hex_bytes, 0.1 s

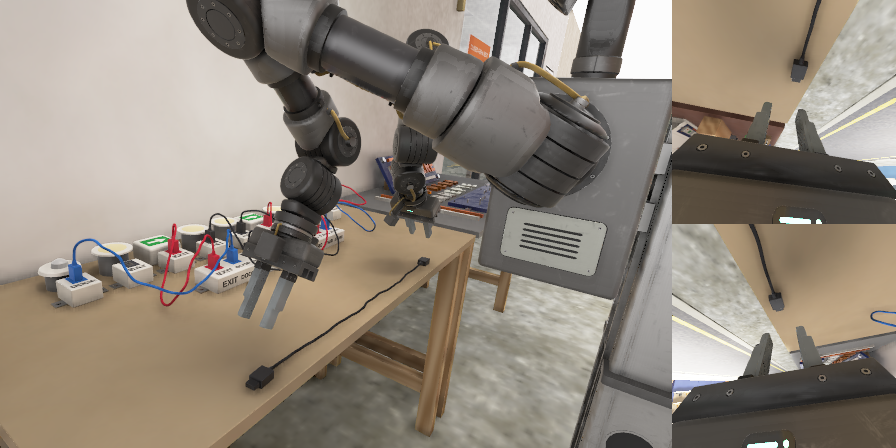R 242 295 984, 34 79 51, -82 -1 57, 34. L -95 295 509, -31 84 -44, 82 1 -57, 34. Base. Camera 400, 2 28 96, 100 -7 0

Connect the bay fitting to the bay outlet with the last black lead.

8057ED88B7F578D7F7B0184F835847800794809B01800800800
